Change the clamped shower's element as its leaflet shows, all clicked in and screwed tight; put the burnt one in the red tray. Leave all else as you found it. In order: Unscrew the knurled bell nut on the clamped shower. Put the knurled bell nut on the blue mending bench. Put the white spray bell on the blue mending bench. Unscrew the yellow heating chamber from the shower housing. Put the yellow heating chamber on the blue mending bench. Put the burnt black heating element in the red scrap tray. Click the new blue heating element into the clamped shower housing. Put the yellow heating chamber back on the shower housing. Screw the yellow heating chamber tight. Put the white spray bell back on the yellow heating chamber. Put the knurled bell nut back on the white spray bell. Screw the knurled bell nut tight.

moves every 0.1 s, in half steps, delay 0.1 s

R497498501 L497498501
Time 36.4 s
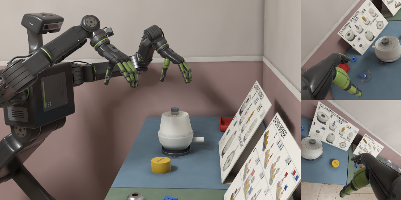C513 R472570630500600500590500456096t515488623i521606624m504606625r487607622l472604602e393557603 L524586722500600500410500543096t515512623i521394624m504394625r487393622l472396602e481578794

R497492501 L497492501
R498478499e502482501 L498478499e501482498
R498462499e500464500 L498460499e501464498
R497450501e500454500 L498448499e501454498
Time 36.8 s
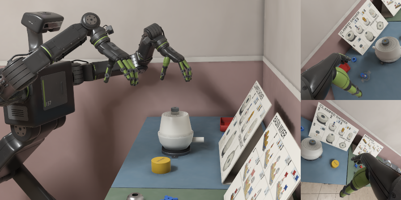C513 R472567630500600500590500456096t515488623i521606624m504606625r487607622l472604602e394556603 L524583722500600500410500543096t515512623i521394624m504394625r487393622l472396602e481577793

R496448500e502454501 L497448501e501452498
R497450501e502454501 L496450500e501454498
R498460499e501458498 L497460501e499458502
R497478501e499474497 L498478499e499474502
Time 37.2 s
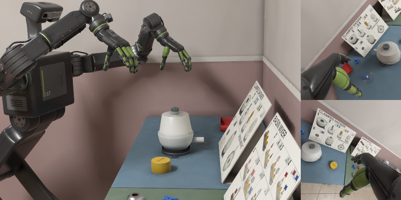C513 R472556630500600500590500456096t515488623i521606624m504606625r487607622l472604602e394545603 L524572722500600500410500543096t515512623i521394624m504394625r487393622l472396602e481566793

hold
hold
hold
hold
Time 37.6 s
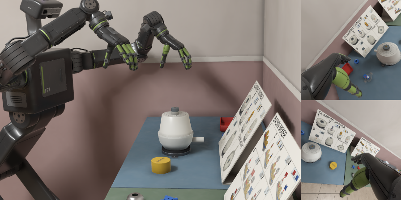C513 R472555630500600500590500456096t515488623i521606624m504606625r487607622l472604602e393542603 L524571722500600500410500543096t515512623i521394624m504394625r487393622l472396602e481563794

hold
B502498495
B505494483
B510488468
B516481453
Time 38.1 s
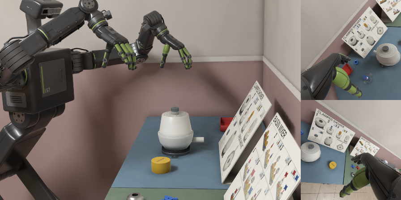C513 R471555628500600500589500454096t515488623i521606624m504606625r487607622l472604602e391542601 L524570719500600499411500545096t515512623i521394624m504394625r487393622l472396602e483563790

B520476441
L497498492 B521473433
B522472430
B522473431
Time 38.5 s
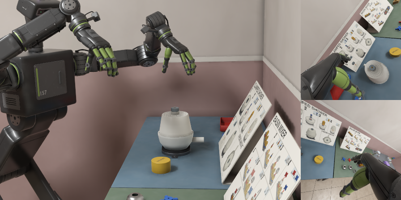C513 R456555599500600500580500440096t515488623i521606624m504606625r487607622l472604602e373542588 L524571680499600500420500559096t515512623i521394624m504394625r487393622l472396602e495563758

B520475436
R498496505 B517478444
B513483457
B509489472
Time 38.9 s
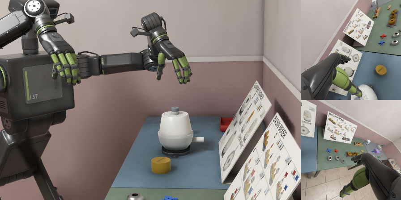C513 R433555572500600500567500426096t515488623i521606624m504606625r487607622l472604602e350542577 L515571638500600500432500574096t515512623i521394624m504394625r487393622l472396602e502563721

B504496489
hold
hold
R499498502 L500500504 B500500499
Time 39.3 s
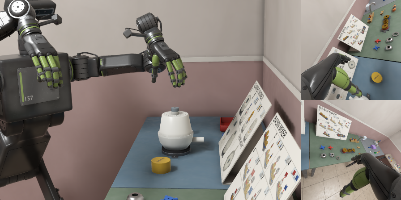C513 R426555566500600500563500423096t515488623i521606624m504606625r487607622l472604602e343542574 L512570628500600500436500577096t515512623i521394624m504394625r487393622l472396602e503563711

L504502506501496498500
L512506523502490496500e502496529
L523512547501484494500e502486555
L534518572501478494500e500488574
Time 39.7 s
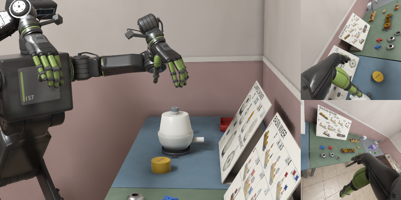C513 R426555565500600500563500423096t515488623i521606624m504606625r487607622l472604602e343542574 L513572630501600501434500575096t515512623i521394624m504394625r487393622l472396602e503563714

L535528588501474494500e495492585
L532534595500472496500e489496594
L524544598500472500500e483504597
L515548594498472504500e477506591
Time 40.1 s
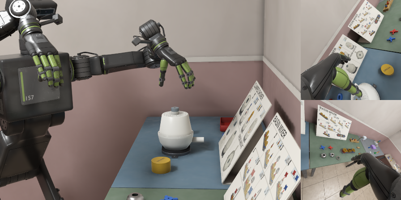C513 R426555566500600500563500423096t515488623i521606624m504606625r487607622l472604602e343542574 L521578648505600501421503561096t515512623i521394624m504394625r487393622l472396602e502561733

L508548586498476505500e473508585
L500542570499480506500e476508564
L494532552500486504500
L493518530500492504500
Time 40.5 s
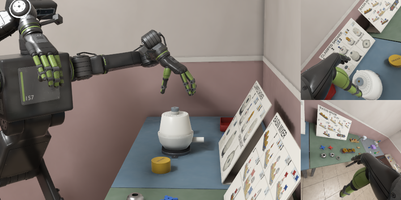C513 R426555566500600500563500423096t515488623i521606624m504606625r487607622l472604602e343542574 L523588666502600500411501546096t515512623i521394624m504394625r487393622l472396602e496563751

L495506511499496502500
hold
hold
hold
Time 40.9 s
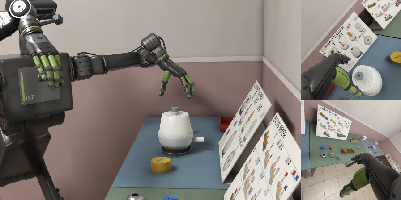C513 R426555566500600500563500423096t515488623i521606624m504606625r487607622l472604602e343542574 L522591670500600500409500542096t515512623i521394624m504394625r487393622l472396602e495564754

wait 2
L497496501
L495494502
hold
L496496500
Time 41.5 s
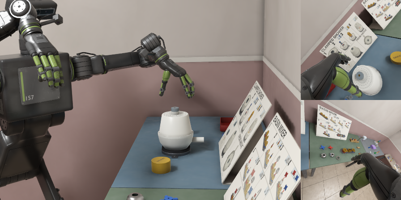C513 R426555566500600500563500423096t515488623i521606624m504606625r487607622l472604602e343542574 L522591670500600500409500542096t515512623i521394624m504394625r487393622l472396602e495564754

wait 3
Li501500500r500505501
Lm501500500r500528499l501515506
Li502500500m502500500r501559478l505546502
Lr502557452l507562477
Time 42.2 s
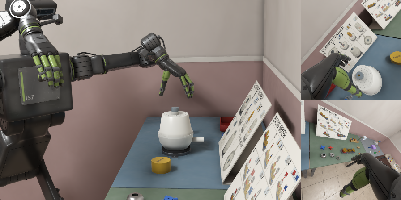C513 R426555566500600500563500423096t515488623i521606624m504606625r487607622l472604602e343542574 L522591670500600500409500542096t515512623i522395624m505394625r487415622l473407607e495564754

Lr503531449l505544453
Ll502515461
Ll500500480
hold
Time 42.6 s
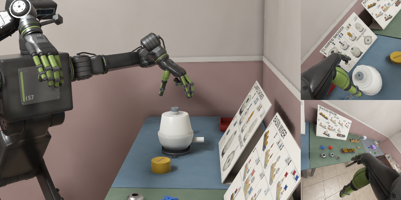C513 R426555566500600500563500423096t515488623i521606624m504606625r487607622l472604602e343542574 L522591670500600500409500542096t515512623i523394624m506394625r490460568l478461564e495564754

L497498501500506500500r500500499l501500498
L497500501500520500500l501500499
L497502501500540500500
L497504501500566500500
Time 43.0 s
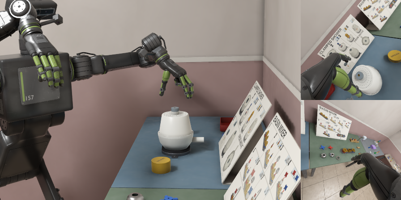C513 R426555566500600500563500423096t515488623i521606624m504606625r487607622l472604602e343542574 L522591670500600500414500552096t515512623i523394624m506394625r490460566l479461560e494564756

L496504500500584500500
L497504501500592500500
L497506501500596500500
L497506501497600501500
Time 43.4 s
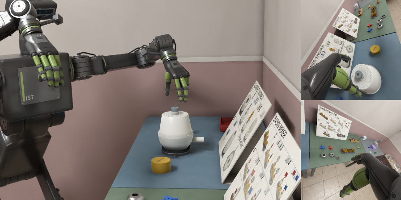C513 R426555566500600500563500423096t515488623i521606624m504606625r487607622l472604602e343542574 L522593671500600501461499592096t515512623i523394624m506394625r490460566l479461560e491566761

L497506501497602501500
L497506501500604500500e525490448
L496506500500608500500
L496506500498608499500
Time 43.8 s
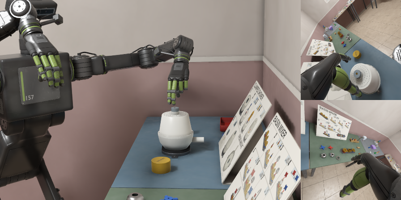C513 R426555566500600500563500423096t515488623i521606624m504606625r487607622l472604602e343542574 L522595671500600501536500593096t515512623i523394624m506394625r490460566l479461560e495565754

L496508500500608500500e529490410
L496506500500608500500e526488402
L496506500501604498500
L496506500501584498500e511492426
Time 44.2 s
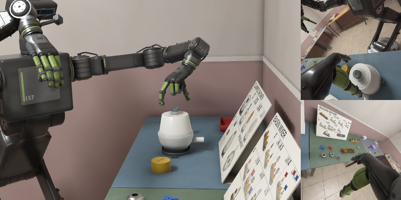C513 R426555566500600500563500423096t515488623i521606624m504606625r487607622l472604602e343542574 L521597670499600499592501539096t515512623i523394624m506394625r490460566l479461560e501563736

L496504500503564499500e501468448
L497502503503554499500e497444457
L497500503501552498500e491432461
L497502501500554500500e487432455
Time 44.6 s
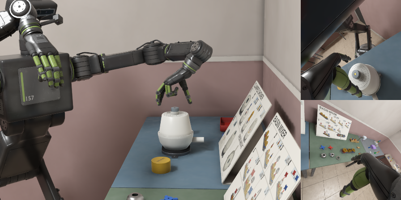C513 R426555566500600500563500423096t515488623i521606624m504606625r487607622l472604602e343542574 L521598670500600500600500492096t515512623i523394624m506394625r490460566l479461560e502557724

L499504502500554500500t500492501i500511501m500508500e487446455
L497500501501540498500t500488501i500515501m500512500e490466467
L497500503501524498500t500486501i500513500m500512500
L497500503502512501500t500488500i501511500m500512500e497492488
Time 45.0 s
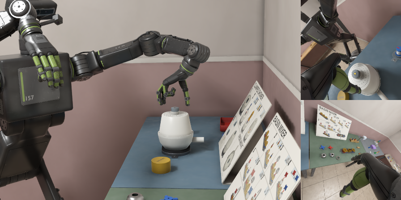C513 R426555566500600500563500423096t515488623i521606624m504606625r487607622l472604602e343542574 L521599670500600500592500460082t515502624i523408625m506404625r490460566l479461560e500545716

L497500501502506501500t500488500i501512500m500512500
L498498499t500487500i500512500m500512500
Lt500489500i500505500m500511500
Lt500497500i500504500m500505500
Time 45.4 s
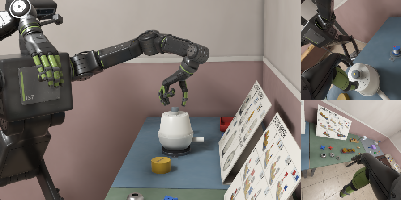C513 R426555566500600500563500423096t515488623i521606624m504606625r487607622l472604602e343542574 L521599670500600500590500456051t515487624i524422625m506419625r490460566l479461560e500544715

Lt500498500i500502500m500504500
Lt500495499i500504499m500503499r500500499l500500499
Lt499500500i500501500m500501500r500499500
Lt500499500
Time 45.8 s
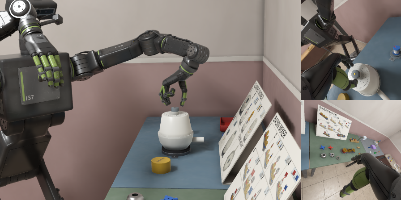C513 R426555566500600500563500423096t515488623i521606624m504606625r487607622l472604602e343542574 L521599670500600500590500456041t515481624i524425625m506425625r490460566l479461559e500544715

Lt500501500
L497500501i500499500
L500512500
L501522498
L501520498e503518497
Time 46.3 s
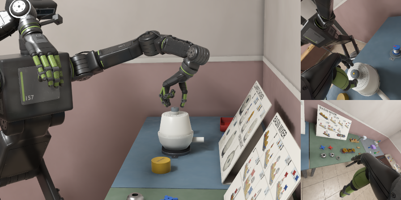C513 R426555566500600500563500423096t515488623i521606624m504606625r487607622l472604602e343542574 L521601670500600500590501456043t515482624i524424625m506424625r490459566l478461559e500545715

L500514500t500492500i500508500m500508500e504520500
Lt500488500i500512500m500512500e503510499
Lt500489500i500511500m500511500
Lt501494499i499503499m500503499r500500499
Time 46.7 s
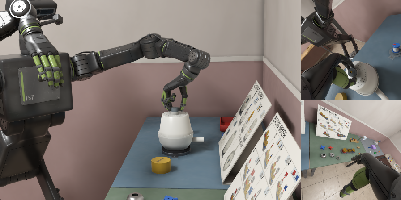C513 R426555566500600500563500423096t515488623i521606624m504606625r487607622l472604602e343542574 L522604670499600500590501456026t515474624i524433626m506432626r490459566l478461559e501548714

Lt502481494i498508497m500509495r500500497l501499498
Lt504465484i497516493m500517491
L498496499498486499500t505460479i497520492m499520490r500500497l501500497
L497496501499442497500t504463482i498520493m499521491r500500497l500500498
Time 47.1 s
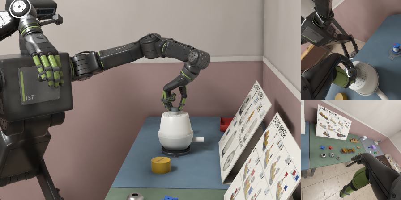C513 R426555566500600500563500423096t515488623i521606624m504606625r487607622l472604602e343542574 L522604670500600501590501457021t515470623i523434625m506432625r490459564l479460557e501548714

L496496500499402497500t504468486i498518494m499520492l500500498
L495496498498386499500t507465483i497519493m500522490r500500497l500499498
L495494498498382499500m500521491l501499498e493530604
L496494498498382499500t505472488i498515495m500517493r500499497l500499498
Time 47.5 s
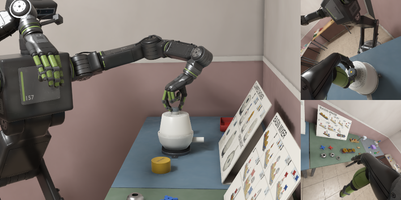C513 R426555566500600500563500423096t515488623i521606624m504606625r487607622l472604602e343542574 L522604671500600501597500525020t514469623i524435625m505433625r490460560l479460554e501551727

L496496498498382499500t504476491i498513497m500514495r500499497l500499498
L496494498498384499500i498513496l500499498
L498494499498386499500t502482494i498510498m500510497r500499498l500499498
L498496499498394499500i498510497
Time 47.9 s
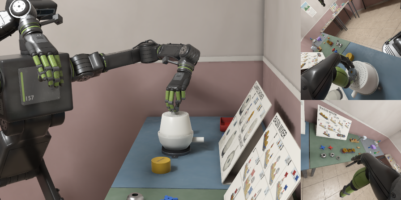C513 R426555566500600500563500423096t515488623i521606624m504606625r487607622l472604602e343542574 L521604671500600501543499590021t515470624i524435625m506434625r490459557l478458552e496558750

L498496499498402499500t502480493m500511496r500499499
L498496499500406500500t502478492i498511496r500499499
L497496501500408500500
L497494501498408499500t502476491i498512496m500512495
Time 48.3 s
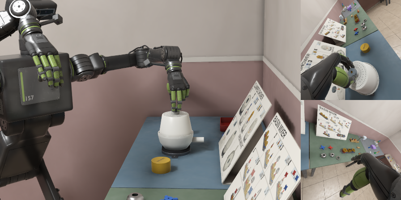C513 R426555566500600500563500423096t515488623i521606624m504606625r487607622l472604602e343542574 L521604670500600501473499596021t516471624i524435625m506434625r490457556l478458551e490566762

L497494501501406498500t502474490i498513496m500513494
L497494501501406498500
L497494501500402500500
L497496501500398500500e530448437
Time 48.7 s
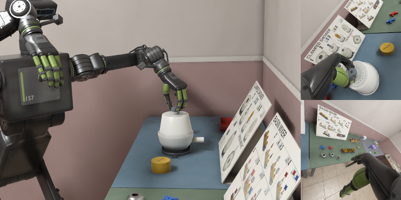C513 R426555566500600500563500423096t515488623i521606624m504606625r487607622l472604602e343542574 L521604670500600500418500557021t515470624i525435625m506434625r490457556l478458551e491565761

L499496502500392500500
L499494502501386498500
L499496502501382498500e524438391
L498496504502380501500
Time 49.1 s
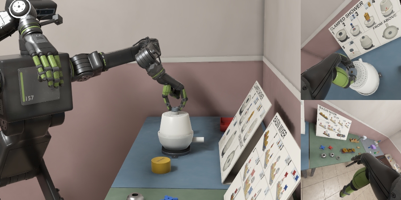C513 R426555566500600500563500423096t515488623i521606624m504606625r487607622l472604602e343542574 L521604670500600500402500479021t515470624i525435625m506434625r490457556l478458551e498554745

L498494504502380501500e510466399
L498496505502382501500e502472407
L498496505501400498500t502475490i497512496m499512495
L498494505501444498500e498490464
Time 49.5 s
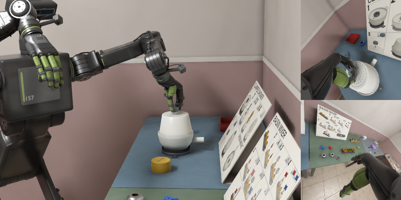C513 R426555565500600500563500423096t515488623i521606624m504606625r487607622l472604602e343542574 L521604670500600500452500412021t515471624i525435625m506434625r490457556l478458551e500546723

hold
L495496507499498502500
hold
Lt501484495i499507498m500507498
